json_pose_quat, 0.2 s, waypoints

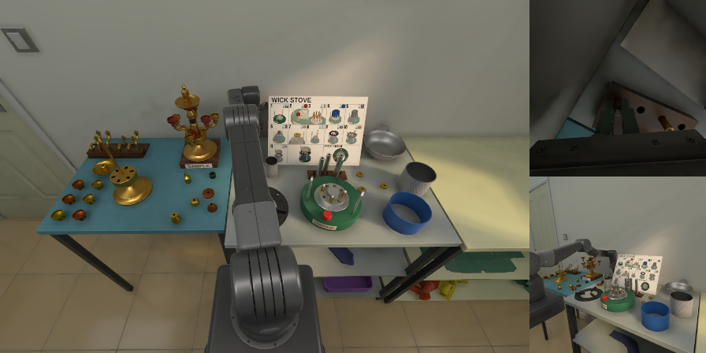R 839 58 825, 0 0 -100, -77 -63 0, 11. Base. Head 0 48. Camera -87 1 1575, 67 0 -75, 0 -100 0
{"arm": {"position": [0.839, 0.058, 0.825], "rotation": [0.000, 0.904, -0.427, 0.000], "gripper": 0.011}, "base": [0.000, 0.000, 0.000], "head": [0.001, 0.839]}

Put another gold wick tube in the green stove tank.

{"arm": {"position": [0.840, 0.059, 0.831], "rotation": [-0.001, 0.904, -0.427, 0.001], "gripper": 0.007}}
